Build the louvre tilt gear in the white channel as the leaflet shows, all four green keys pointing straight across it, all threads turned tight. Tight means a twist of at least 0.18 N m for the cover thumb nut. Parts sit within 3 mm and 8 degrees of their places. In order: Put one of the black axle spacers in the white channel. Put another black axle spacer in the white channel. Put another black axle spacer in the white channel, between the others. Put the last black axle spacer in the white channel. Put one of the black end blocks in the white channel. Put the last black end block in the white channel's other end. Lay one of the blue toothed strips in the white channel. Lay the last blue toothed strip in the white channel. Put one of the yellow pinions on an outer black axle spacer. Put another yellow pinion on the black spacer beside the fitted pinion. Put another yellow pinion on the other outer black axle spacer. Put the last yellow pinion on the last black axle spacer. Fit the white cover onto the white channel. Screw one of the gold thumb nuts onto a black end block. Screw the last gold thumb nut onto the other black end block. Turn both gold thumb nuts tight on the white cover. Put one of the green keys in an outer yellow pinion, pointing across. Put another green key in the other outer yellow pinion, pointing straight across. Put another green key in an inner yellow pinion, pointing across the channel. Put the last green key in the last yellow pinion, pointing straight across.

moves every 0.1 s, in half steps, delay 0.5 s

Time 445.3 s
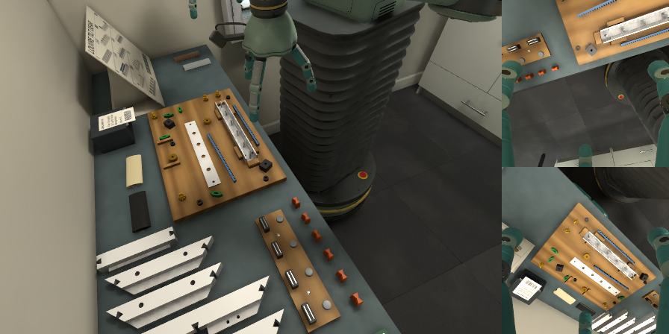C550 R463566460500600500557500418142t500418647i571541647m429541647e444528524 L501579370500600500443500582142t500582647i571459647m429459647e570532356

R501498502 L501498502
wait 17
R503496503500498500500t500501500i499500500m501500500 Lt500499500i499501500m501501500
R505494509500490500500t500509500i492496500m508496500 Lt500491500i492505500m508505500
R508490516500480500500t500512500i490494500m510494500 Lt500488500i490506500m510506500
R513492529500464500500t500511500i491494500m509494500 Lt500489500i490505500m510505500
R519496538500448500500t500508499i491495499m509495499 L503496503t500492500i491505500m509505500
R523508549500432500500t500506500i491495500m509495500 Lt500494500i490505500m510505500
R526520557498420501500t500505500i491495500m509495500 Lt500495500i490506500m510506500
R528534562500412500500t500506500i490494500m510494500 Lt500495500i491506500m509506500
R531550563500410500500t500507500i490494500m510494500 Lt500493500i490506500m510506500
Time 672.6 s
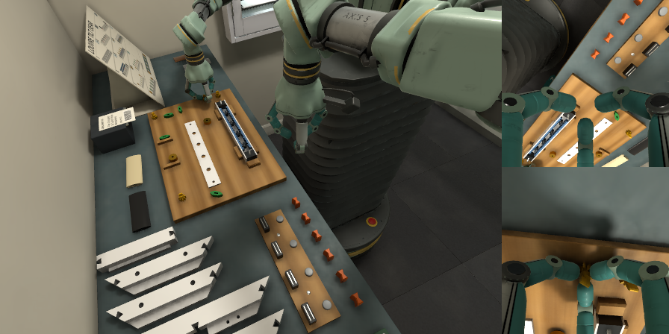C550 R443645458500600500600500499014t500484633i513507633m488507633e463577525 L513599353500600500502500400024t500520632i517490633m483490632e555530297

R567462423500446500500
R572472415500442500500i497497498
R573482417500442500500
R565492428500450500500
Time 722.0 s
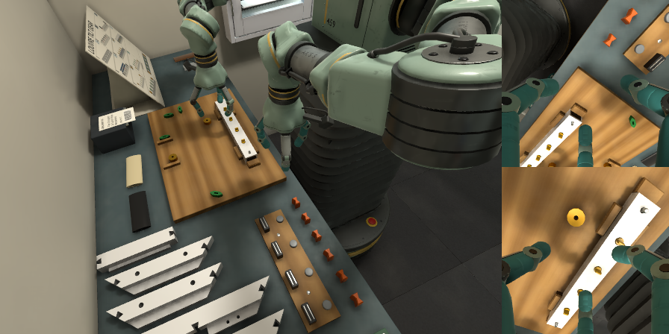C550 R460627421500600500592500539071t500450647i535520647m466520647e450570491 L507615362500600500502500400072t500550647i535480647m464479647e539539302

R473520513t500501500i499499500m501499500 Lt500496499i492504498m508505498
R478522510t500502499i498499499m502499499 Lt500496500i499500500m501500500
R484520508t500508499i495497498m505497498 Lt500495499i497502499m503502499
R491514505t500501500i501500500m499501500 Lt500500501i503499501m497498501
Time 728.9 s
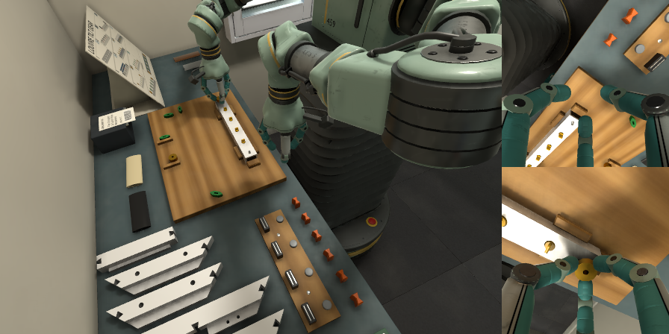C550 R459635445500600499460501592021t500483646i516509646m484509646e461586515 L507615362500600500502500400040t500528647i524487647m476486647e539539302

L357506546498434501500
L352510550499432503500
L349514549499430503500
L349518549501430502500
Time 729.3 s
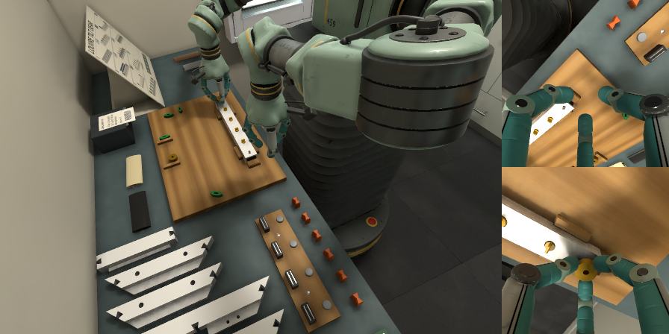C550 R459635445500600499460501592021t500483646i516509646m484510646e461586515 L497614366500600500518500402033t500525646i521488646m480488646e532537307

L351524548501432502500
L355530547501434502500
L361536544499436503500
L376542541499442503500
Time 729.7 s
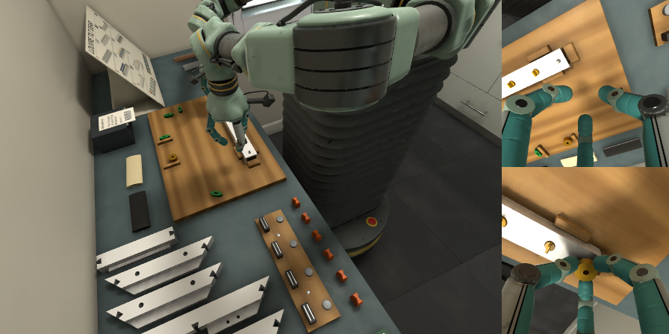C550 R459635445500600499460501592021t500483646i516509646m484510646e461586515 L475615372501600500550499414035t500526647i522487647m478487647e517536321

L393546534499450503500
L418550527501460504500
L441552518501470504500
L464548512501482502500
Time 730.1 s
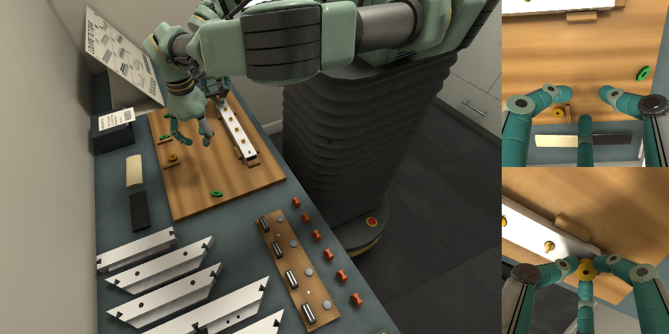C550 R459635445500600499460501592021t500483646i516509646m484510646e461586515 L450619380501600500579499438035t500526647i522487647m478487647e504540339

L482540505499490503500
L494524502
hold
L504502499
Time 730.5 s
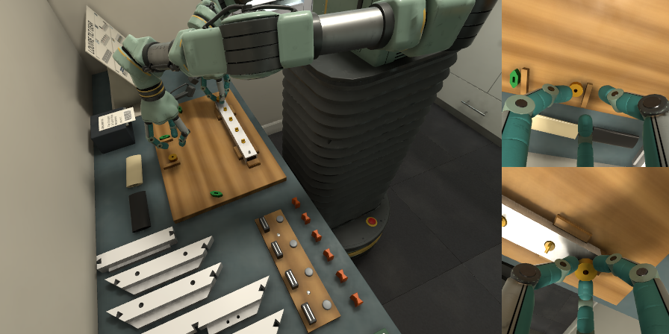C550 R459635445500600499460501592021t500483646i516509646m484510646e461585515 L432626386501600500593499464035t500526647i522487647m478487647e495551359

hold
hold
hold
hold
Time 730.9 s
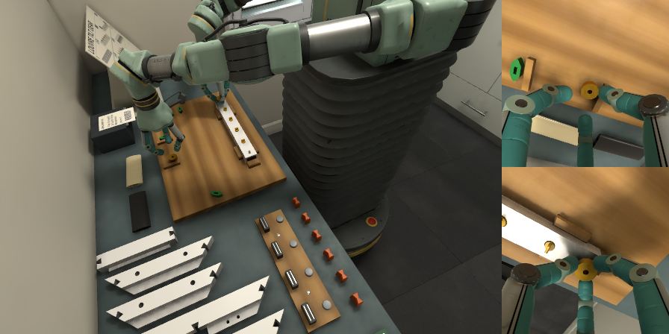C550 R459635445500600499460501592021t500483646i516509646m484510646e461585515 L426633388500600500596500472035t500526647i522487647m478487647e493559368

hold
L507496497
hold
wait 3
L506508500500502500500
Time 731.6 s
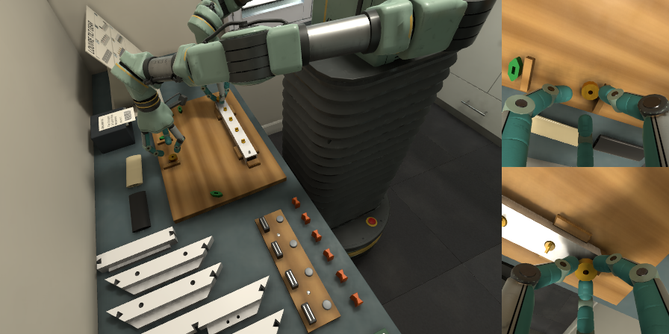C550 R459635445500600499460501592021t500483646i516509646m484510646e461586515 L426634388500600500596500472035t500526647i522487647m478487647e493559369

L506520500500506500500
L506530500
L506532498
L506528498
L506522498
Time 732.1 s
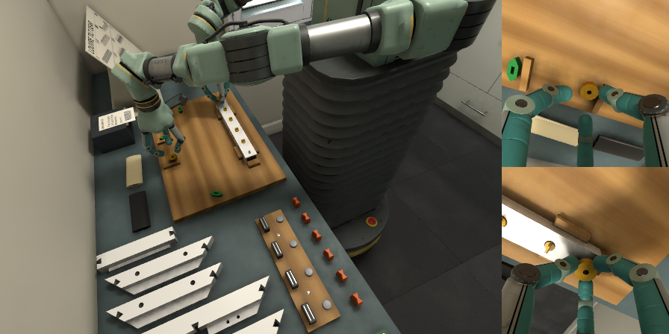C550 R459635445500600499460501592021t500483646i516509646m484510646e461585515 L426634387500600500596500472035t500526647i522487647m478487647e493559368

L504514499
L504508500
hold
hold
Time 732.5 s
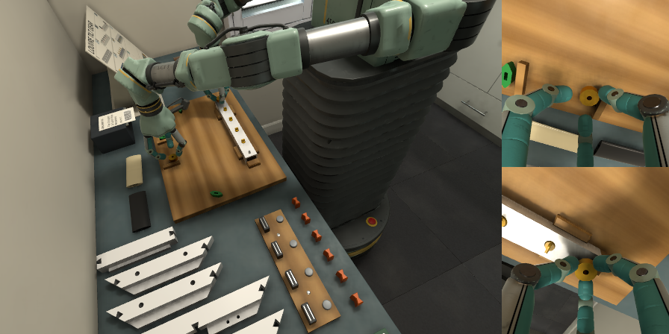C550 R459635445500600499460501592021t500483646i516509646m484510646e461586515 L427638387500600500595500470035t500526647i522487647m478487647e493562369

hold
hold
L506498498t500494500i495503500m505503500
L506500498
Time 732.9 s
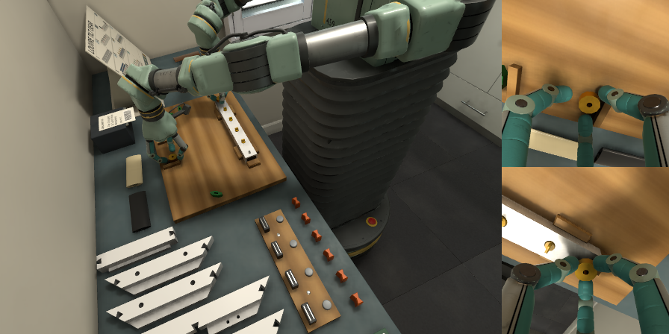C550 R459635445500600499460501592021t500483646i516509646m484510646e461585515 L426641387500600500595500470035t500526647i522487647m478487647e493565370

Lt500494500
L506498498t500494500i495503500m505503500
Lt500499500i495503500m500501500
Lt500500499i495503500
Li495503500
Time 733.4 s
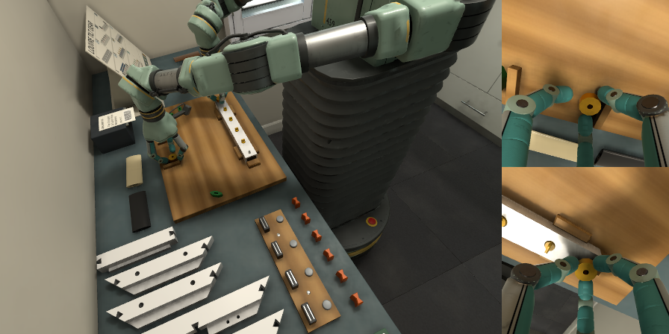C550 R459635445500600499460501592021t500483646i516509646m484510646e461585515 L427642387500600500595500470031t500523647i520488647m480488647e493565370

Lt500497499i499501499m502502499
Lt500493498i496502497m507504497
Lt500491497i494504496m510505496
Lt500493497i493504496
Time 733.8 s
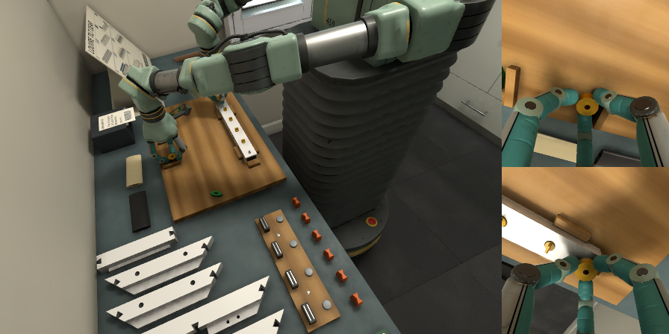C550 R459635445500600499460501592021t500483646i516509646m484510646e461586515 L427642387500600500595500470023t500519648i515492647m482489648e493565370

hold
Lm509506496
L506494500
L506482500
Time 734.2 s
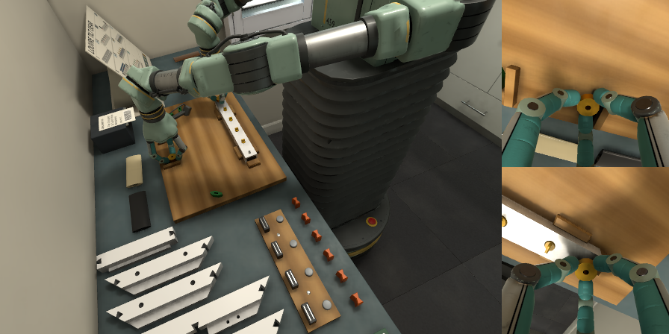C550 R459635445500600499460501592021t500483646i516509646m484510646e461586515 L427642387500600500595500470021t500518647i513492646m482489647e493565370

L508466499500498500500
L525454497500486500500
L545450496500472500500e509438433
Re499502498 L574454491500452500500e517418410
L595462492502438499500e525412407
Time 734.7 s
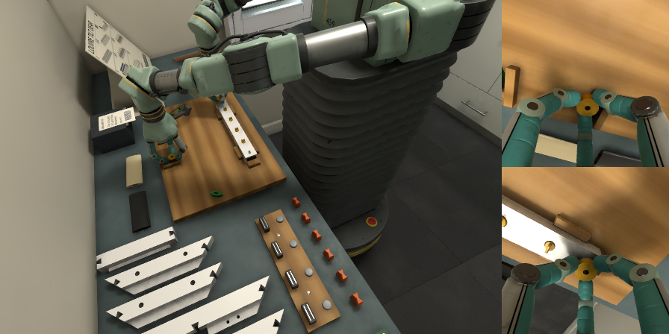C550 R459635445500600499460501592021t500483646i516509646m484510646e461585515 L427642387500600500595500470020t500518647i513493646m482489647e493565370

L618470489502422499500t500493497i492504496m510507495e532404411
L639476488502410499500
L653480487502400499500
L658486487501396497500m510506495e544414436
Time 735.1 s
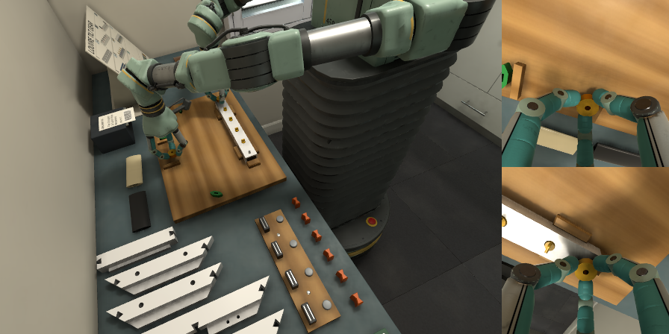C550 R459635445500600499460501592021t500483646i516509646m484510646e461585515 L428638387500600500596500473020t500518647i513493646m482489647e494559364

L651490487501400497500e540430448
L638494490501408497500e535456452
L619498491501420497500e530470461
L600502492502432499500
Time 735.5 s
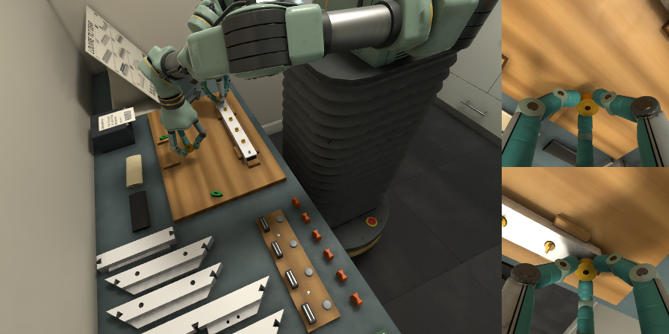C550 R459635445500600499460501592021t500483646i516509646m484510646e461585515 L442632386499600500600501507020t500518647i513493646m482489647e498543349

L579504494502446499500
L559506497500460500500
L540506498499474498500
hold
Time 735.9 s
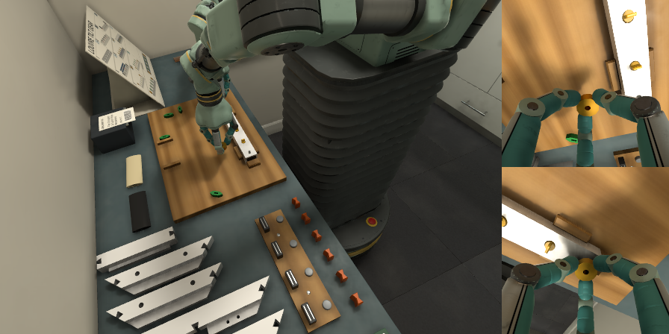C550 R459635445500600499460501592021t500483646i516509646m484510646e461585515 L468630384499600500578501563020t500518647i513493646m482489647e505530340

L510502498
hold
hold
hold
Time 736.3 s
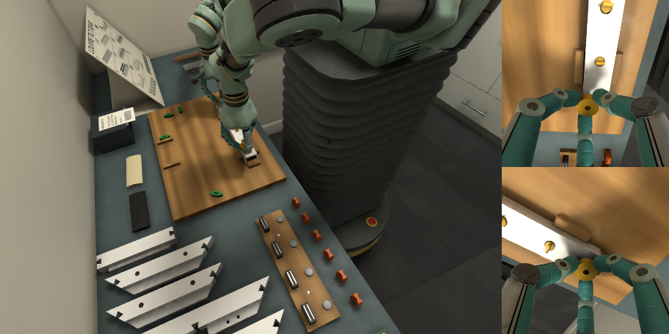C550 R459635445500600499460501592021t500483646i516509646m484510646e461585515 L482631383499600500553500585020t500518647i513493646m482489647e509526337

hold
hold
hold
L500498500
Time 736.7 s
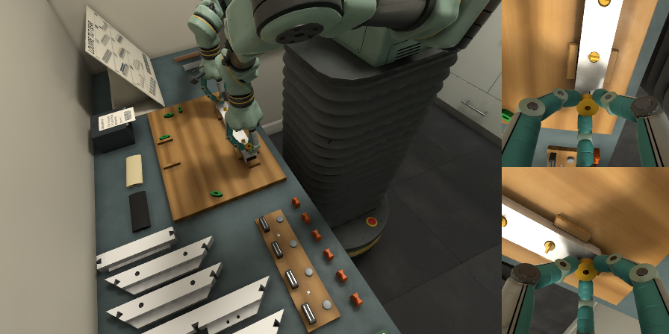C550 R459635445500600499460501592021t500483646i516509646m484510646e461585515 L484632383500600500548500588020t500518647i513493646m482489647e509525337

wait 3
L501502502502500499500
L501504504501500497500
L501506504
hold
L503504501
Ri492495496m507495497 L503504501
